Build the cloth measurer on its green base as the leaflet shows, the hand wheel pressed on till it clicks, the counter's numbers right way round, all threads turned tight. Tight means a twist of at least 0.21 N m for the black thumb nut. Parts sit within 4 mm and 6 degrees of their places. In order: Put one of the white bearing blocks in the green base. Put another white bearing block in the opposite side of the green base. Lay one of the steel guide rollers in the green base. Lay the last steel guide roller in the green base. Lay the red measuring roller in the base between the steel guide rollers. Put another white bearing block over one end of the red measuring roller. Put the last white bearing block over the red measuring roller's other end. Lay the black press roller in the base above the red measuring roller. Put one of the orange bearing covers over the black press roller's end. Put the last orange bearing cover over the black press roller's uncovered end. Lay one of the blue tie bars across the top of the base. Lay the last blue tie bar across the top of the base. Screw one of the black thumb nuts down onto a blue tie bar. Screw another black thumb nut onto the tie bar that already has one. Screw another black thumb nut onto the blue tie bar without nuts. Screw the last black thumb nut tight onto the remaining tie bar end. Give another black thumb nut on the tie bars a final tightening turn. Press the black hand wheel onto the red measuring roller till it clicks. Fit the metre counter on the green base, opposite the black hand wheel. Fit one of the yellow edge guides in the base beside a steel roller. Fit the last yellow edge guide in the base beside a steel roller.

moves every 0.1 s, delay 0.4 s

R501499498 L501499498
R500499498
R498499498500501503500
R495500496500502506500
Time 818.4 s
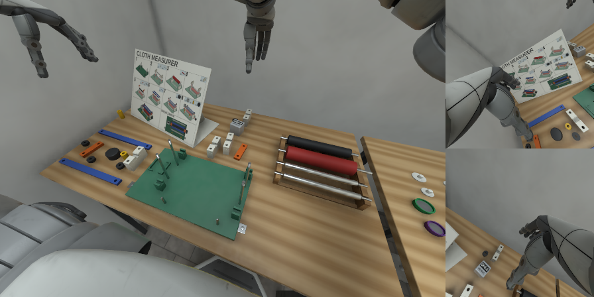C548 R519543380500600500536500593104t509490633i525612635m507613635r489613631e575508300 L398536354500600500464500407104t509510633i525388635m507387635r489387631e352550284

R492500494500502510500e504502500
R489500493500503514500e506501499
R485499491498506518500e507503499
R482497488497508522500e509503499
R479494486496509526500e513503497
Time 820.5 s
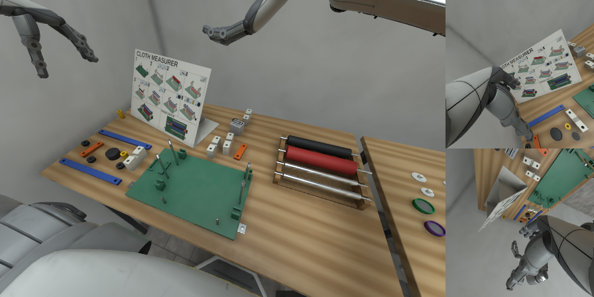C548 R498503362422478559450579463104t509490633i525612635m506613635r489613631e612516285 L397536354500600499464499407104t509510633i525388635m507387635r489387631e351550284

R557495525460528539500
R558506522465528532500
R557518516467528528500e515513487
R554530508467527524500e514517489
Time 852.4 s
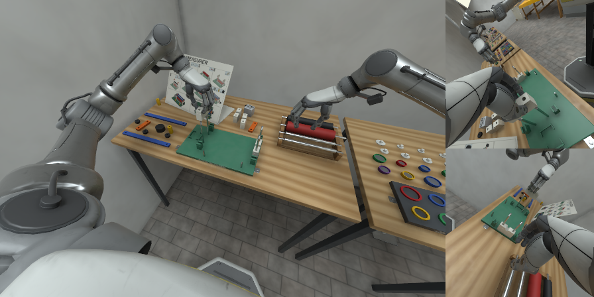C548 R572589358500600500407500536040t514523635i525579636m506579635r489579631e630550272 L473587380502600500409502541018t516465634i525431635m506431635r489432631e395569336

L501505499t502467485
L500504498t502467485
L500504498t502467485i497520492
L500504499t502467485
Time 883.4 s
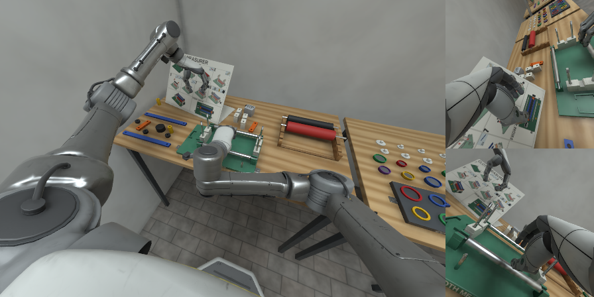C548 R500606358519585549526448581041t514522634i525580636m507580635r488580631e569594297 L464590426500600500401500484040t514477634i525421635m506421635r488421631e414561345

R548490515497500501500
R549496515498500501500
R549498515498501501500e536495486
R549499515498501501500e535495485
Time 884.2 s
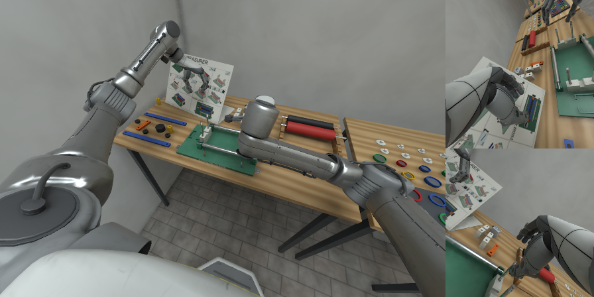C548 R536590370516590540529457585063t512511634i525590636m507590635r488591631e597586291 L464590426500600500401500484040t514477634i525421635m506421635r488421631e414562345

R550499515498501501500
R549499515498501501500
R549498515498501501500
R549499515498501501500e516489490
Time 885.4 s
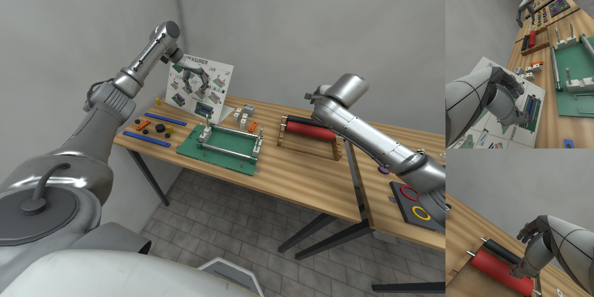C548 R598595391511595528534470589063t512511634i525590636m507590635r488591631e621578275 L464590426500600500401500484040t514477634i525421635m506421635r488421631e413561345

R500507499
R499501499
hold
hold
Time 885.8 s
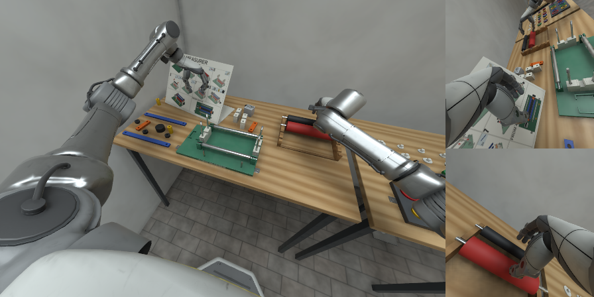C548 R604610393510596525534473590063t512511634i525590636m507590635r488591631e620584274 L464590426500600500401500484040t514477634i525421635m506421635r488421631e413561345

hold
R499510497
R498520496
R498523497
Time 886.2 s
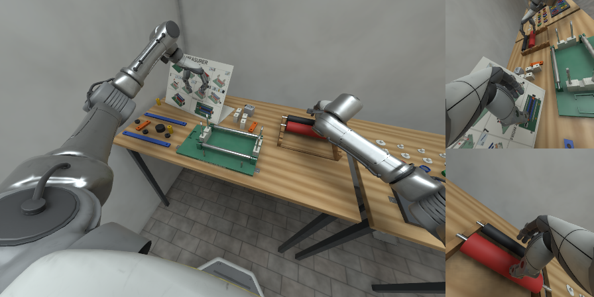C548 R604611393510596526534472590063t512511634i525590636m507590635r488591631e620584274 L464590426500600500401500484040t514477634i525421635m506421635r488421631e413561345

R499521498
R500519498e496507499
R500515498
R500507499
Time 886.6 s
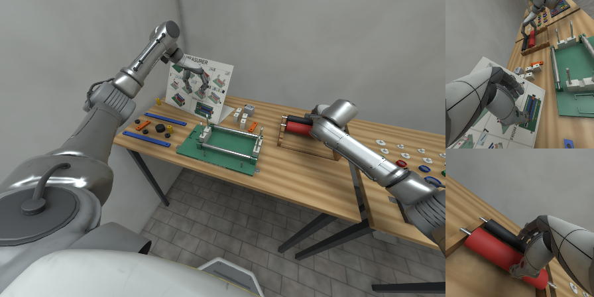C548 R603618393510596526534472590063t512511634i525590636m507590635r488591631e618589273 L464590426500600500401500484040t514477634i525421635m506421635r488421631e413561345

R500502499
hold
Rt501503500i500499500m500498500r500498500
Rt501506500i500496500m500495500r500495500
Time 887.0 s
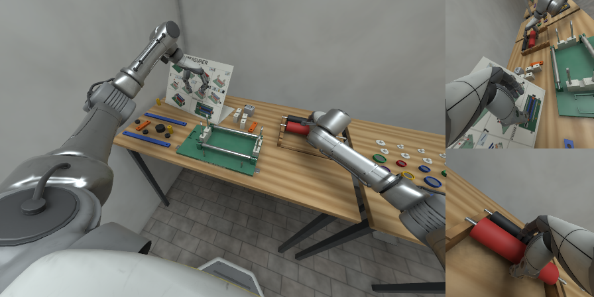C548 R603625392510596526534472590063t512511634i525590636m507590635r488591631e617591272 L464590426500600500401500484040t514477634i525421635m506421635r488421631e413562345

Rt501506500m500495500r500495500
Rt501505500i500495500m500495500r500495500
Rt501504500i500495500m500495500r500495500
Rt501503500i500495500m500495500r500495500
Rt500499500i500494500m500495500r500495500
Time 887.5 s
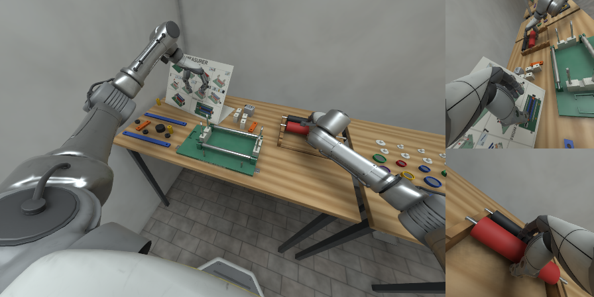C548 R603625393510596526534472590055t513516634i525587636m507586636r489587631e617591272 L464590426500600500401500484040t514477634i525421635m506421635r488421631e413561345

Ri500494500m500499500r500495500
Rt501509499i500495499m500497499r500499500
Rt503531493i499486497m500492498r500497499
Rt506548483i498475493m499486496r500494499
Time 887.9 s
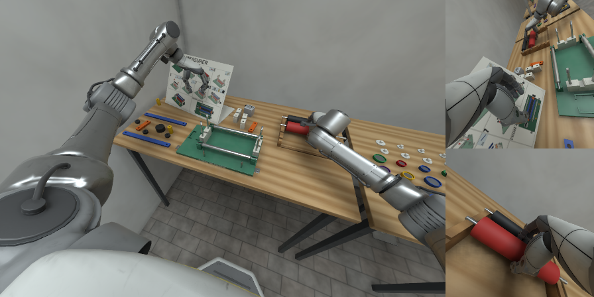C548 R603625393510596526534472590048t513517634i525581636m507581636r489581631e617591272 L464590426500600500401500484040t514477634i525421635m506421635r488421631e413561345

R500499498t506551479i497472491m499484495r500493499
Rt506552478i497469490m499482494r500492499
Rt506551478
Rt506551478
Rt506551478
Rt506551478
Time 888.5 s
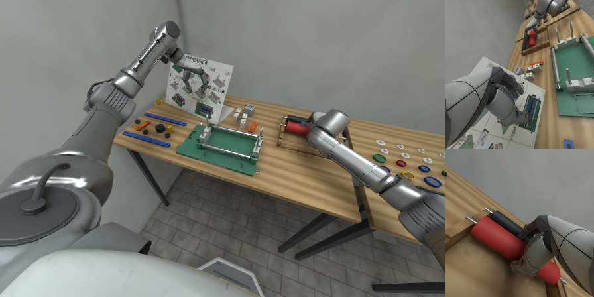C548 R603625392510596526534472590043t514521634i524580636m506580635r488580631e617591272 L464590426500600500401500484040t514477634i525421635m506421635r488421631e413561345

R500496499t506551478
R500483499t506551478
R499466498t506551478r500492498
R496451497t506552478
R491443496t506552478e505472511
R486443495t506552477
R482445495t506552477m500483495
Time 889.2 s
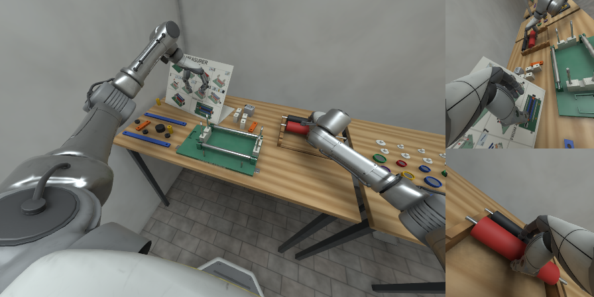C548 R602621392510596526534473590043t514521634i524580636m506580635r488580631e618589272 L464590426500600500401499484040t514477634i525421635m506421635r488421631e413561345

R476450495t506552477
R470454493t506552477
R462463491t506552477e488484517
R455473490t506552477e484489518
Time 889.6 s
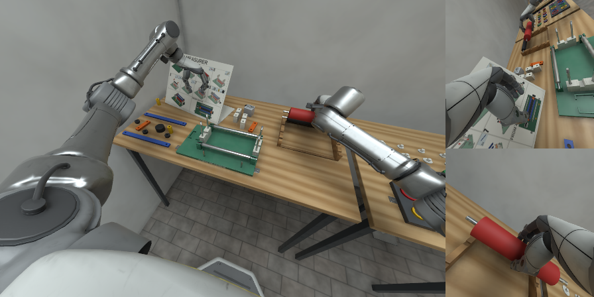C548 R598599391510596526534472590043t514521634i524579636m506580635r488580631e620578276 L464589426500600500401500484040t514477634i525421635m506421635r488421631e413561345

R450484489t506552477e480495519
R448492489t505552477e477499519
R447497489t505552477e475502518
R447498488t505552477e472502519
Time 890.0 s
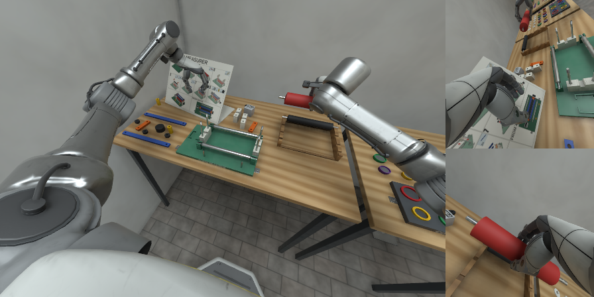C548 R583582389510596526534472590043t514521634i524579636m506580636r488580631e615571283 L464590426500600500401499484040t514477634i525421635m506421635r488421631e413561345

R448497488t505552477e470501519
R448497488t505552477e469500518
R448497488t505552477e467499518
R448498488t505552477e465499517
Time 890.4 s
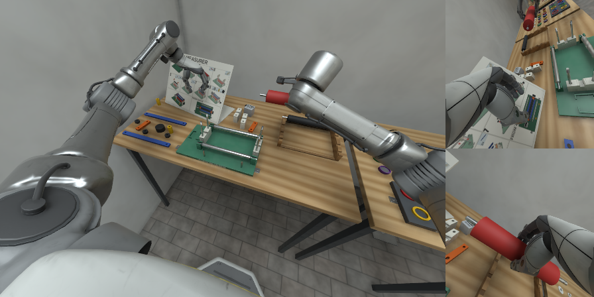C548 R561580384510596526534472590043t514521634i524579636m506580636r488580631e605572291 L464590426500600500401500484040t514477634i525421635m506421635r488421631e413561345

R448498488t505552477e465499515
R448499488t505552477e462499514
R449505488t505552477e466496512
R452512489500499501500t505552477e475484511
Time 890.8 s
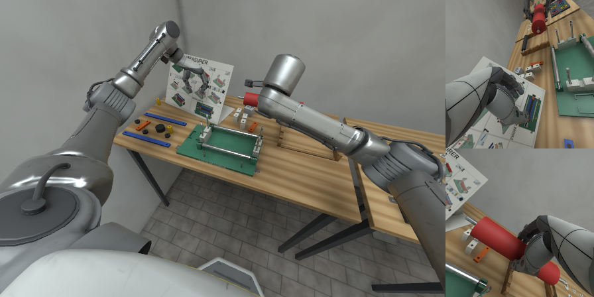C548 R538580380510596526534472590043t514521634i524579636m506580636r488580631e591572299 L464590426500600500401500484040t514477634i525421635m506421635r488421631e413561345

R464526491t505552477i498470490e486481508
R475538493t505552477e493483505
R486545495t505552477e496495502
R494545497499500500500t505552477e496510499
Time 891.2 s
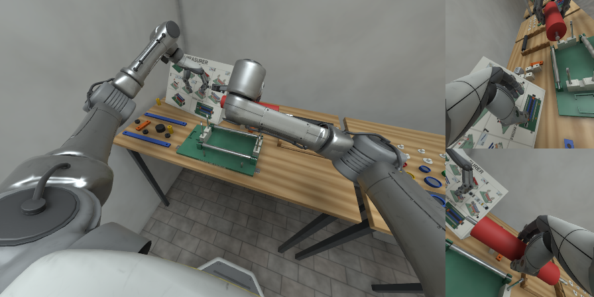C548 R515583376510596526534472590043t514521634i524579636m506580636r488580631e577569304 L464590426500600500401500484040t514477634i525421635m506421635r488421631e414561345

R499537497t505552477e497517497
R500524498t505552477e499514497
R501511498t505552477e498507499
Rt505552477e501502499
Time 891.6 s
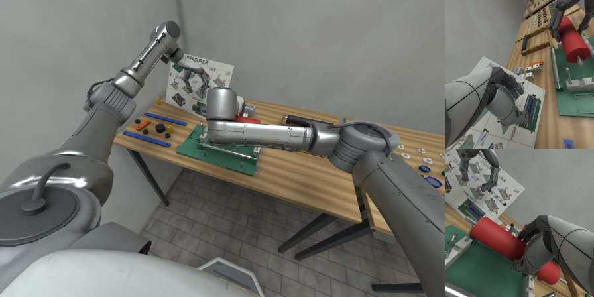C548 R505600374510596526534472590043t514521634i525579636m507580636r488580631e574567305 L464590426500600500401500484040t514477634i525421635m506421635r488421631e414561345

Rt505552477
Rt505552477
R500497498t505552477
R501499498t505552477
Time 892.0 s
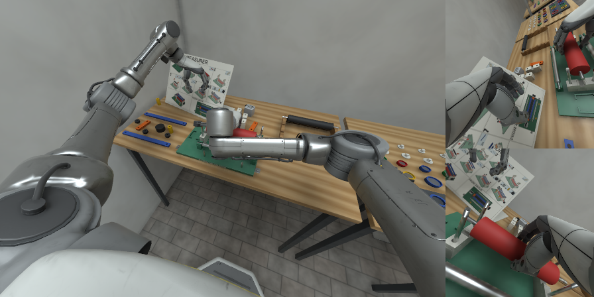C548 R504611374510596525534473590043t514521634i525579636m507580636r488580631e574571304 L464590426500600500401500484040t514477634i525421635m506421635r488421631e414561345

R501501498501501500500t504552477
R501503498t504552477
R501503498t504552477
R501503498t504552477
R500503498t504552477
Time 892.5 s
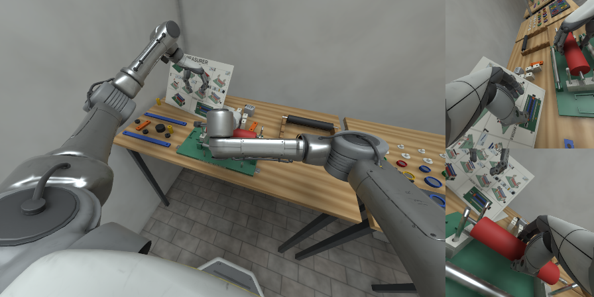C548 R504611374510596525534473590043t514521634i525579636m507580636r488580631e574572304 L464590426500600500401500484040t514477634i525421635m506421635r488421631e414561345

R500503498t504552477
R501502498t504552477r501492498
R501502498t504552477
R500502498t504552477
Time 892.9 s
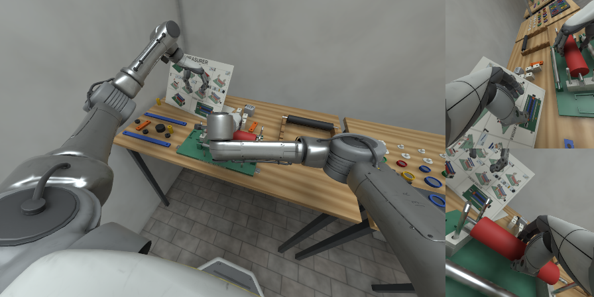C548 R505614374510596526535472590043t514521634i525579636m507580636r488580631e574573304 L464590426500600500401500484040t514477634i525421635m506421635r488421631e414561345

R500503498t504552477
R500503498t504552477
R500503498t504552477
R501502498t504552477e498499501
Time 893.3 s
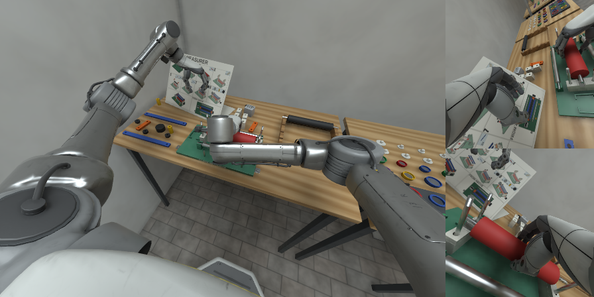C548 R505616374510596526535472590043t514520634i525579636m507580636r489580631e574575304 L464590426500600500401500484040t514477634i525421635m506421635r488421631e414561345

R501502498t504552477
R500502498t504552477
R500503498t504552477
Rt504552477
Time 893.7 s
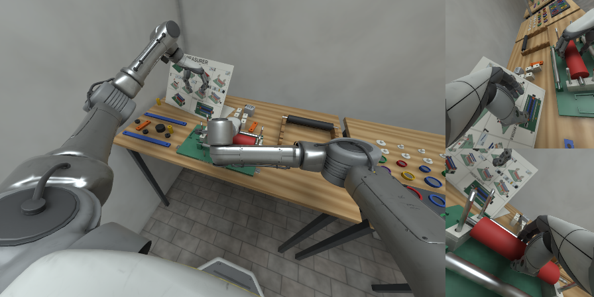C548 R504619373510596526534472590043t514520634i525579636m507580636r489580631e574576303 L464590426500600500401500484040t514477634i525421635m506421635r488421631e414561345

Rt504552477
Rt504552477
Rt504552477
R501499499t502541486i498477494m500487496r500494499
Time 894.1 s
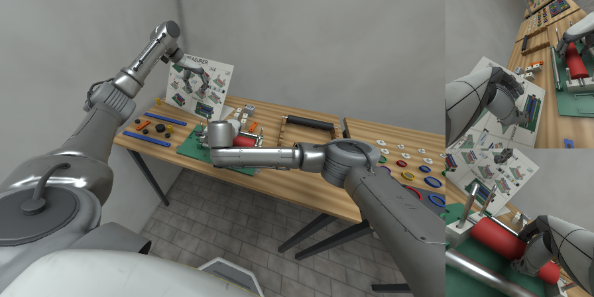C548 R504621374510596526535472590043t514521634i525579636m507580636r489580631e573577303 L464590426500600500401500484040t514477634i525421635m506421635r488421631e414561345

Rt500515498i499492499m500496499r500498500
Rt500499500i500501500m499500500r500501500
Rm500501500
Ri500501500m500501500r500501500
Rt500501500i500501500m500501500r500501500
Rt500498500i500503500m500503500r500503500
Rt499495499i500506499m500506499r500506500
Rt499493499i500508500m500508500r500509500
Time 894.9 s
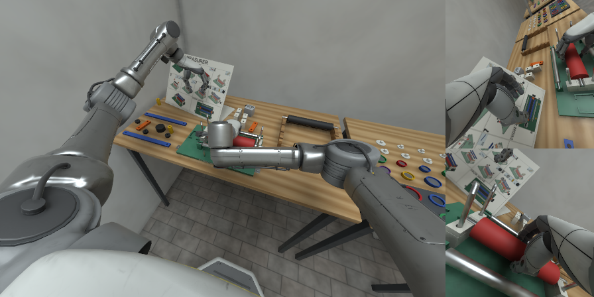C548 R505621374510596526534472590047t513518634i525581636m507581636r489581631e573577303 L464590426500600500401500484040t514477634i525421635m506421635r488421631e414561345

Rt499494500i499509500m500509500r500510500
Ri499505500m500505500r500506500
Rt500499501i500501500m500501500r500502500
R500496498t500501500i500499500m500498500r500499500 L503499498
R501482498r500498500 L515502495500503500500
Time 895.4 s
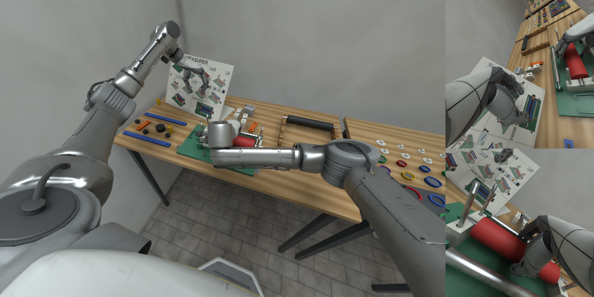C548 R505621374510596526534472590061t512512634i525589636m507589635r489589631e573577303 L464590426500600500401500484040t514477634i525421635m506421635r488421631e414561345

R502467499500499500500i500499500e503482505 L528506491500506500500e515502504
R507455500498497500500e509473505 L540509489501508500500
R513448500497495500500e516469503 L546511487501509500500
R517447501497494500500e519469501 L548512486500510500500
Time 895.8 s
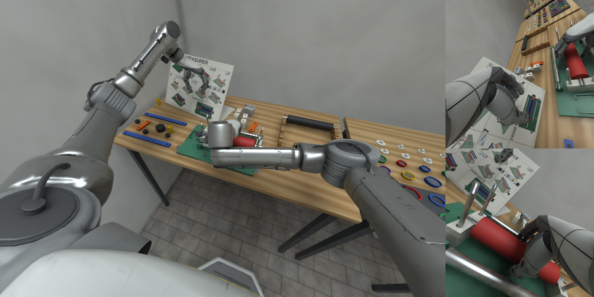C548 R505620374510596526534472590065t512510634i525591636m507591636r489593631e574575304 L465590426500600500401500485040t514477634i525421635m506421635r488421631e415562346

R521450501496493500500e523470498 L548513487500510499500
R529455503495491501500e531473493 L548512487500510499500
R538462504495490501500e536477489 L548512487500510500500
R547475504495491500500e541485483 L549512487500510500500
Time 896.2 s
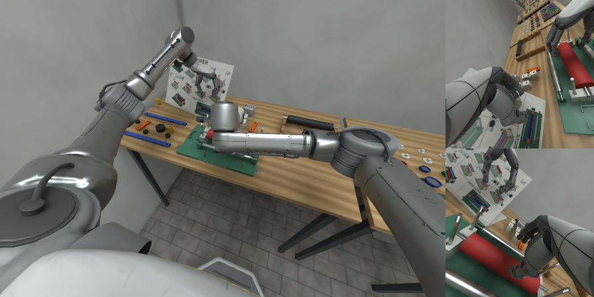C548 R508600374509597524529475592064t512511634i525591636m507591636r489592631e581563305 L483595422499600500400499497040t514477634i525421635m506421635r488421631e424565348

R552486504495492500500e541491480 L548513487500510500500
R554493505496492501500 L546512487500509500500
R554497505496492501500 L542511488500508499500
R555499505496492501500 L528513491501506499500
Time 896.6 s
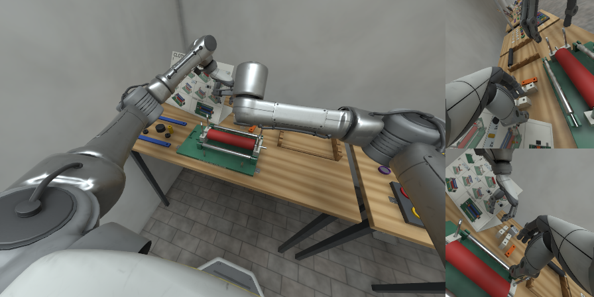C548 R522582376505598518517482597064t512511634i525591636m507591636r489592631e596552300 L504601417500600500401500513040t514477634i525421635m506421635r488421631e439566349

R555499505496493501500 L513515494501503500500
R554500505496493500500e526495478 L503510497
R552501505496492500500 L500502498
R550507505496492500500
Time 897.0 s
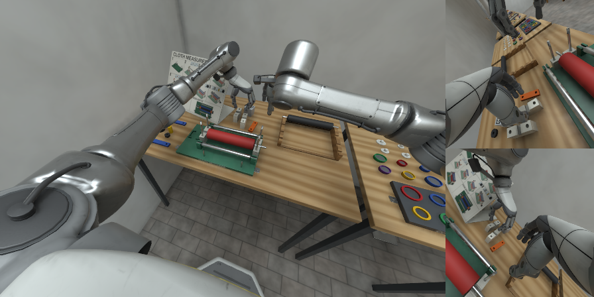C548 R545580378503599511504489599064t512511634i525591636m507591636r489592631e612551290 L522606412500600499403501526040t514477634i525421635m506421635r488421631e453566349

R546514505496493501500
R533518503497494500500
R519518501498495500500
R507511500
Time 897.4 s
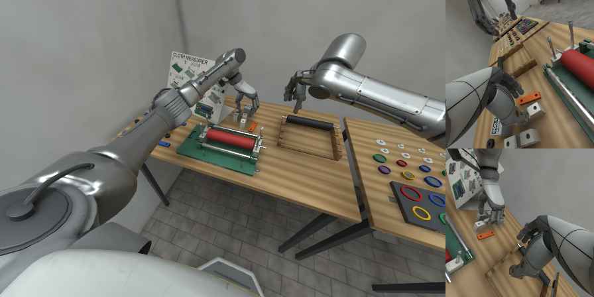C548 R568581381501600505492495600064t512511634i525591636m507591636r489592631e622550280 L524610412500600500404500528040t514477634i525421635m506421635r488421631e455567349

hold
hold
hold
hold
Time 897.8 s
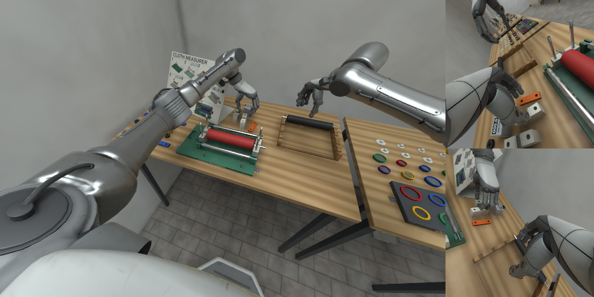C548 R581589382500600500484500599064t512511634i525591636m507591636r489592631e625552278 L524610412500600500404500527040t514477634i525421635m506421635r488421631e454567349

L499499498
R498500499
L498499497
hold
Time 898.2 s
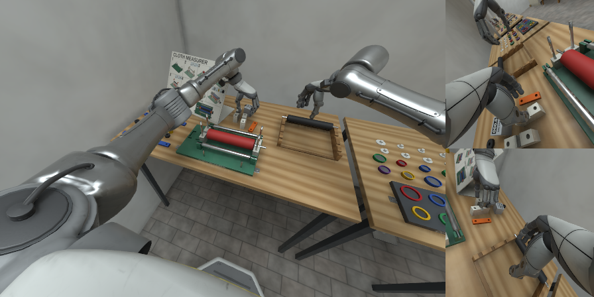C548 R581589382500600500484500599064t512511634i525591636m507591636r489592631e625553278 L524610412500600500404500527040t514477634i525421635m506421635r488421631e455567349

L499499498
hold
L499505498
L497515499
L495522500500501500500
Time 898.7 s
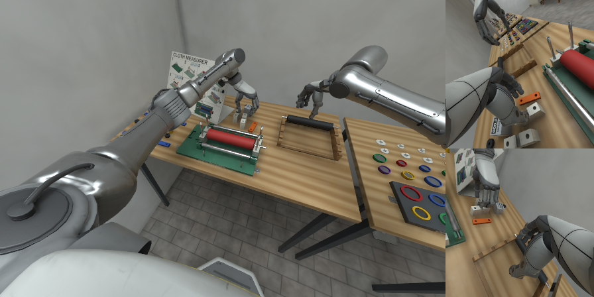C548 R581589382500600500484500599064t512511634i525591636m507591636r489592631e625553278 L524610412500600500404500527040t514477634i525421635m506421635r488421631e454568349

L496523499
L499520498
L500516498501500500500
L499511498
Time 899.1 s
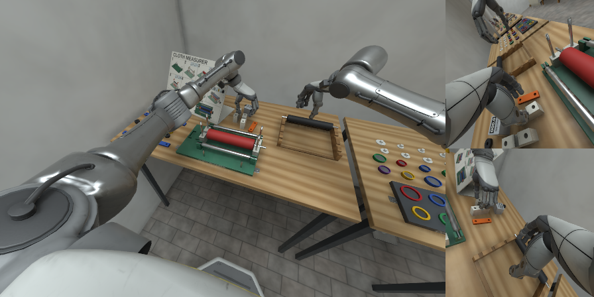C548 R581589382500600501484499599064t512511634i525591636m507591636r489592631e625553278 L523615412500600499404500528040t514477634i525421635m506421635r488421631e455570348

hold
hold
Lt500499500i500501500m500502500r500502500
Lt501496500i500504500m500505500r500505500
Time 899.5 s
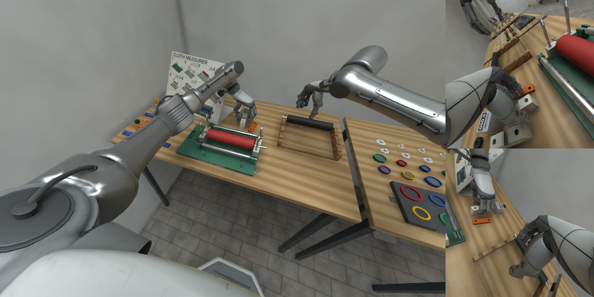C548 R581589382500600500484500599064t512511634i525591636m507591636r489592631e625553278 L523624412500600500404500529040t514477634i525421635m506421635r488421631e456573347

Li500504500
Lt501496500i500504500m500505500r500505500
Lt501496500i500504500m500505500r500505500
L499499497i500504500m500505500r500505500
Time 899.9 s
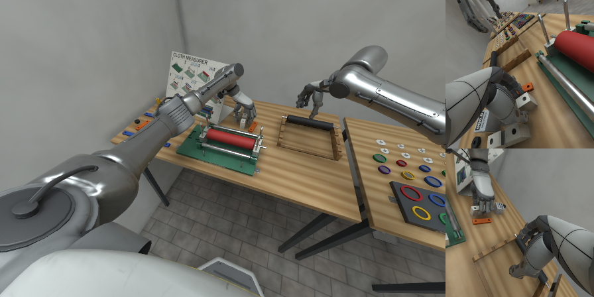C548 R581589382500600501484500599064t512511634i525591636m507591636r489592631e625553278 L523624412500600500404500528037t514476634i525422635m506423635r488423631e456573347

Lt501497500i500504500m500505500r500505500
Lt501497500i500504500m500505500r500505500
Lt501496500i500504500m500505500r500505500
Lt500501500i500504500m500500499r500505500
